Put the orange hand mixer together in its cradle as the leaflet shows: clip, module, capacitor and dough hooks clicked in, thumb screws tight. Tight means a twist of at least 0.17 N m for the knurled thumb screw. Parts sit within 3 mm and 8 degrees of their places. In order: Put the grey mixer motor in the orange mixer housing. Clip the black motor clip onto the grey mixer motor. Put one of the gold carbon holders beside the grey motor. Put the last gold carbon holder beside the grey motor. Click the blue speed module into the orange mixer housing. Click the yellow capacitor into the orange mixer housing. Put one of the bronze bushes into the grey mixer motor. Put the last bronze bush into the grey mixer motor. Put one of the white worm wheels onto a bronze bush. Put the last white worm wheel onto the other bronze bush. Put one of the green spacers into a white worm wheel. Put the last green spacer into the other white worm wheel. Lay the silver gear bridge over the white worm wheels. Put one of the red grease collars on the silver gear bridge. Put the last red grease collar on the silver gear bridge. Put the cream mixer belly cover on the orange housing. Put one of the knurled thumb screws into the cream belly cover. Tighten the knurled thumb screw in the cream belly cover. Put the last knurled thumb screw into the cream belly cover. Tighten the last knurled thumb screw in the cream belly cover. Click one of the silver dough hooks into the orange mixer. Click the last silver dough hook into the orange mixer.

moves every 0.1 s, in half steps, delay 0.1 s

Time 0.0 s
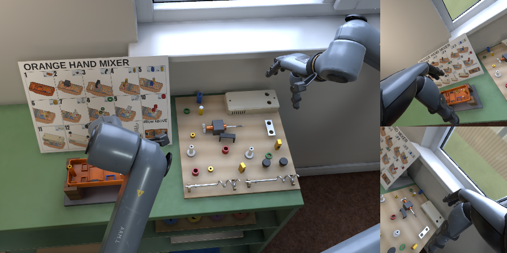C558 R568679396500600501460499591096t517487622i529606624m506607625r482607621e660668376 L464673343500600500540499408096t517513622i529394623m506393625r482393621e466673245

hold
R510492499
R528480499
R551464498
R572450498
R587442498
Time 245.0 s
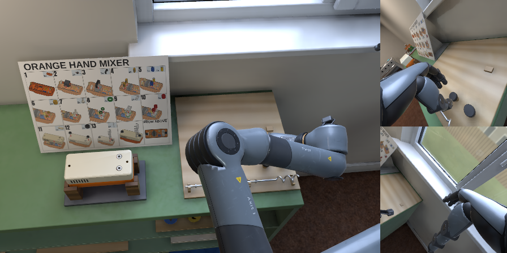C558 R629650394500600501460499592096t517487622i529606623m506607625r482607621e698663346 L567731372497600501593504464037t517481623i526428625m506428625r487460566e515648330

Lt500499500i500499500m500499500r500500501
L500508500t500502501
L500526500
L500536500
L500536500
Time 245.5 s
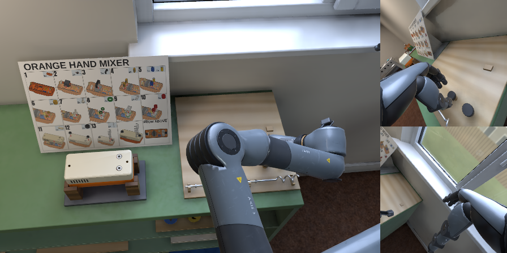C558 R629650394500600501460499592096t517487622i529606623m506607625r482607621e698663346 L568734372496600501593504464035t517479624i526428625m506427624r487460567e516649331

L500530500
L499528498e503510503
L499520498e501504502
L500510500e504502502
hold
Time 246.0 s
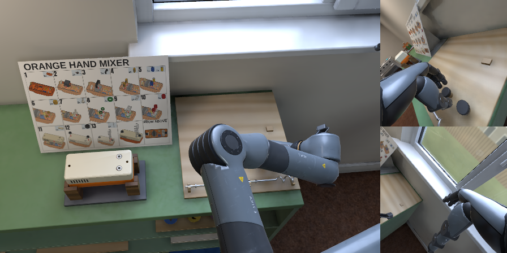C558 R629650394500600501460499592096t517487622i529606623m506607625r482607621e698663346 L567742371497600501593504464035t517479624i526428625m506427624r487460567e517653332

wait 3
Lt500493499i500505500m500505500
Li499511500m500511500
Lt500494500m500511500
Lt500497500i500505500m500505500
Lt500502500i500501500
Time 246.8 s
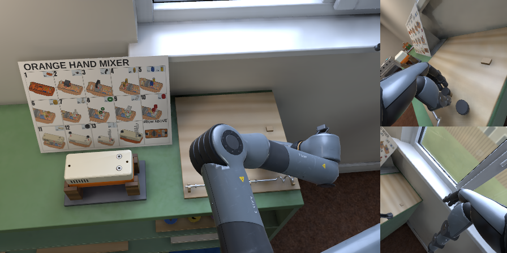C558 R629650394500600501460499592096t517487622i529606623m506607625r482607621e698663346 L568742372497600501593504464020t517473623i525436625m506436625r487460567e518653332

Lt501495499i500503499m500502499r500500499
Lt501488497i499506498m500506498r500500497
Lt501483495i499509497m500508496
L500488500r500500497
L499470498t501484496i499510498m500509497r500500497
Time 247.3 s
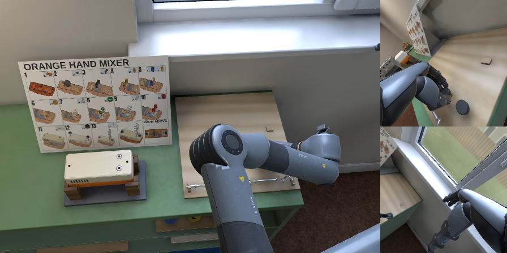C558 R629650394500600501460499592096t517487622i529606623m506607625r482607621e698663346 L568742372497600501593504464017t517471623i525438624m506438624r487460565e518653332

L489456496i499510497r500500497
L472452495r500500497
L448458492t502484495r500500497
L421468489
L404474488500498500500t502483495i499508498m500507497r500499497e425468451
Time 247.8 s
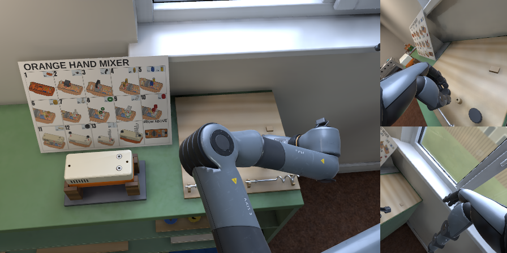C558 R629650394500600501460499592096t517487622i529606623m506607625r482607621e698663346 L562731371497600501593504464017t517472623i525439624m506439624r487460560e510647328

L397474486e426468443
L395472486e422472433
L396474485i499508497r500499499e428478427
L396474485500498500500e435480424
L396474485
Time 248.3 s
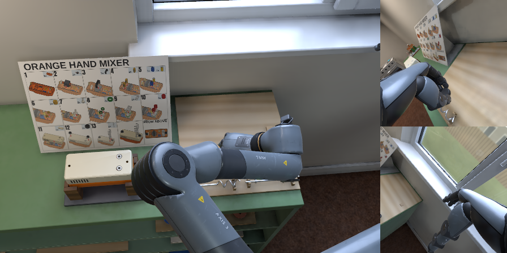C558 R629650394500600501460499592096t517487622i529606623m506607625r482607621e698663346 L534724367497600502593503464017t517472623i525439625m506439624r487458557e490640312

L396474485498498501500
L395474486
L395474486
L395474486501498502500e469496416
L396474485e477498419
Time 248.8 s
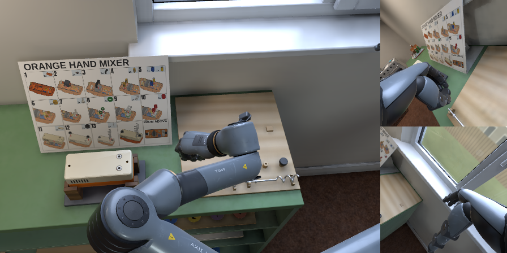C558 R629650394500600501460499592096t517487622i529606623m506607625r482607621e698663346 L506717364497600501594503465017t517472623i525439625m506439624r487458557e475638289

L397474486e479504422
L397474486e485506428
L403476487500498503500
L413480489
L424484490
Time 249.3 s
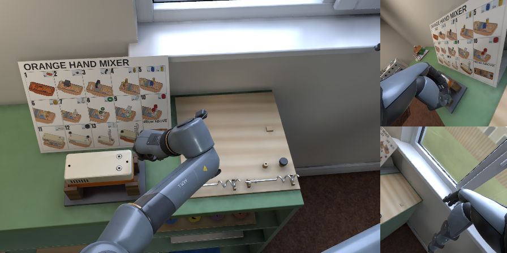C558 R629650394500600501460499592096t517487622i529606623m506607625r482607621e698663346 L478710360496600501594504466017t517472623i525439625m506439624r487458557e470638269

L440492492
L454504493
L470508497
hold
hold
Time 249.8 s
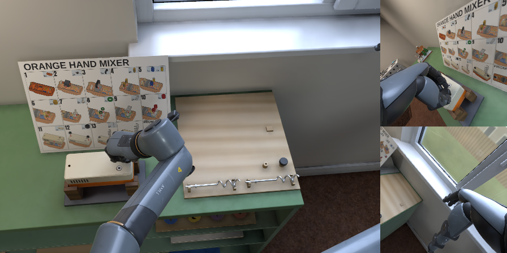C558 R629650394500600501460499592096t517487622i529606623m506607625r482607621e698663346 L463709358495600501594505467017t517472623i525439625m506439624r487458557e469641261

L500500500
L500500500
hold
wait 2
L501500502499500498500
L501502504493498495500
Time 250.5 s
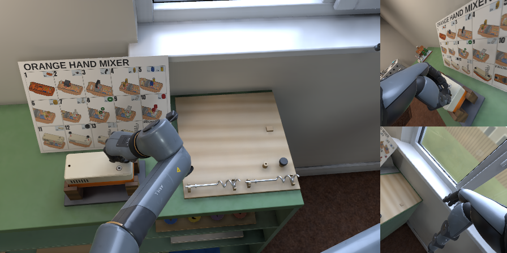C558 R629650394500600501460499592096t517487622i529606623m506607625r482607621e698663346 L463710358495600501594505467017t517472623i525439625m506439624r487458557e469641261

L498502507488498492500
L498502504
L498504501496500498500
hold
L499504498
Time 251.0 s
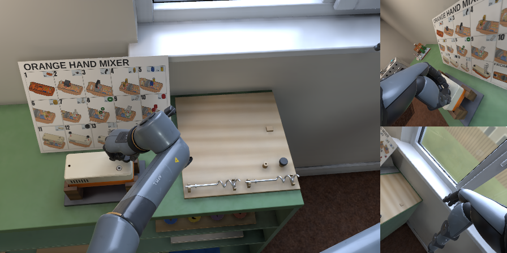C558 R629650394500600501460499592096t517487622i529606623m506607625r482607621e698663346 L463710359499600495595499467017t517472623i525439625m506439624r487458557e469640265

L500504500
L500504500
L500504500
L500504500
L502506499
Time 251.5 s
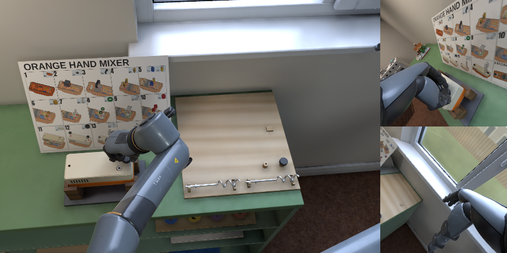C558 R629650394500600501460499592096t517487622i529606623m506607625r482607621e698663346 L463711359499600495595499468017t517472623i525439625m506439624r487458557e469641265

L500508500
L500508500
L500508500
hold
hold
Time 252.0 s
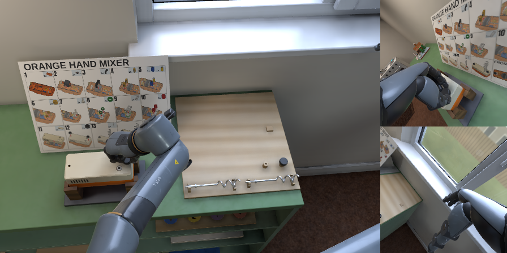C558 R629650394500600501460499592096t517487622i529606623m506607625r482607621e698663346 L463713359499600495595499468017t517472623i525439625m506439624r487458557e469641266

hold
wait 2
L502502499504500499500t501481494i499509497m500509496r500499500
L503502495509500498500t501480494
L505502493509524498500i499510497
L505502496504566499500
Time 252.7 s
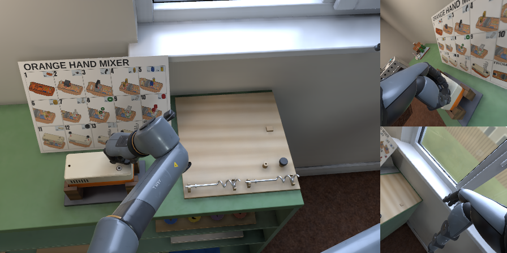C558 R629650394500600501460499592096t517487622i529606623m506607625r482607621e698663346 L463713359500600498595499468016t517471623i525439625m506438624r486457557e469641264

L505502496500596500500
L503502497500602500500
L503502497500598500500
L502502496502590499500
L500502497502580499500
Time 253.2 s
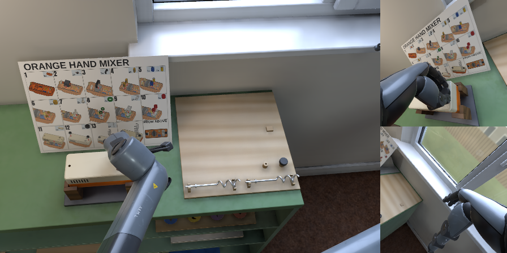C558 R629650394500600501460499592096t517487622i529606623m506607625r482607621e698663346 L463713358500600499545499411016t516470623i525438625m506437625r486457557e470645248

L500502497500572500500e502490506
L500502497500566500500
L500502497500562500500
L500504497500560500500
L499502498500562500500
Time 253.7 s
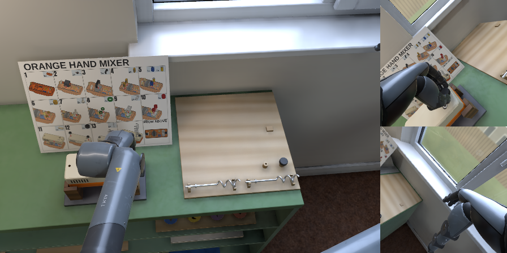C558 R629650394500600501460499592096t517487622i529606623m506607625r482607621e698663346 L463713358500600500481500402016t516470623i525438625m506438625r486457557e470643249

L499502498498566501500
L499502498498570501500
L499502498500578500500t503482494i499511496m500511495
L499502498499590498500e497508585
L499502498497600500500
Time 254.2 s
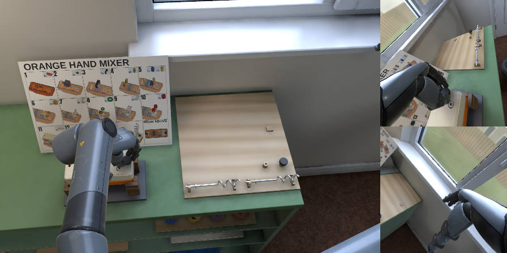C558 R629650394500600501460499592096t517487622i529606623m506607625r482607621e698663346 L463713358500600500427500432016t516471623i525438625m506438625r486457557e468644262

L497502500498606501500
L497502500498608501500e516524600
L497502500498608501500
L498500501498610501500e528516587
L498500501500608503500
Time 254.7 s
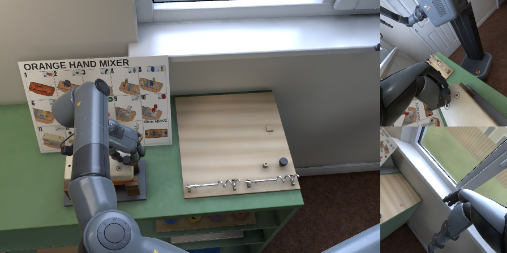C558 R629650394500600501460499592096t517487622i529606623m506607625r482607621e698663346 L463714358501600500403501523016t517471623i525439625m506439624r486457557e471649288

L498500501500584503500
L500500500498542501500t500481494m500509496
hold
hold
hold
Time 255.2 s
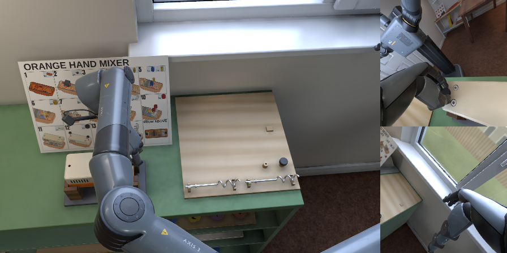C558 R629650394500600501460499591096t517487622i529606623m506607625r482607621e698663346 L463714358501600500432501573016t518471623i525439624m506439624r486457557e475651297

L500502500t500490497i500505498m500504498
L498502501501492502500t501500500i500500501m500501500e502492499
L500502500501458502500t500501500i500499500m500499500e494490484
L500500500500420500500t500501500i500499500m500499500
L499500498500400500500t500502500i500498500m500498500
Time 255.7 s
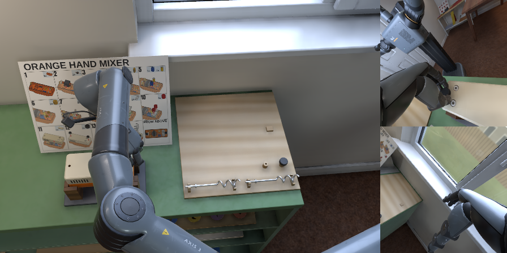C558 R629650394500600501460499592096t517487622i529606623m506607625r482607621e698663346 L463714358500600500423500564019t518473623i525437625m506438624r486457557e474650296

L499498498500396500500t500502500i500497500m500497500e475482423
L500494500502396499500t500505500i501492500m500493500r500501504
L502492499502396499500t500503500m500493500r500501505
L502494499502396499500t500501500i500496500m500495500r500501505e491476399
L502496499503396500500m500499500r500501505
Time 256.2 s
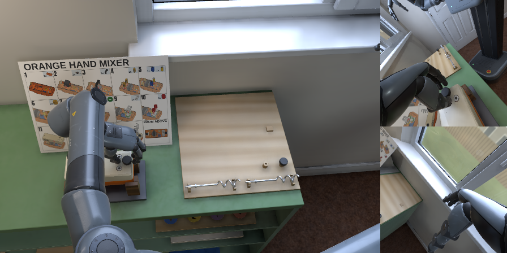C558 R629650394500600501460499592096t517487622i529606623m506607625r482607621e698663346 L463713358500600499403499475031t517477623i526430625m506431624r487458560e469646276

L500496500503396500500r500501504
L502496499502400499500r500501504
L503496500503410500500
L501498502503418500500
L503500503503424500500
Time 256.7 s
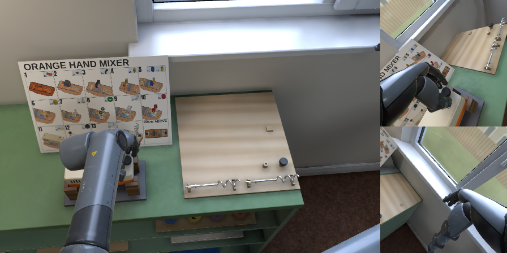C558 R629650394500600501460499592096t517487622i529606623m506607625r482607621e698663346 L463713358500600499462499408031t517477623i526429625m506430624r487459566e469643253

L503500503501426502500
L503500503501426502500
L501500502503424500500
L501502502501422502500e499496511
L501502502501414502500
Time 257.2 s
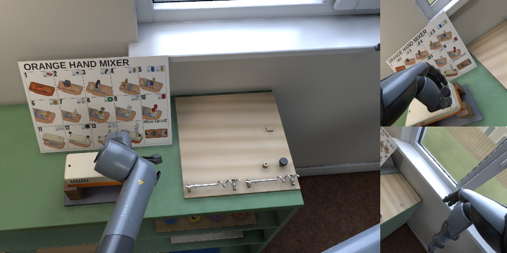C558 R629650394500600501460499592096t517487622i529606623m506607625r482607621e698663346 L463713358501600499530499405031t517477623i526429625m506430624r487459567e470645246

L501502504501404502500
L500504503500398500500
L500502503500396500500e500476591
L500502500498396501500
L500502500498398501500
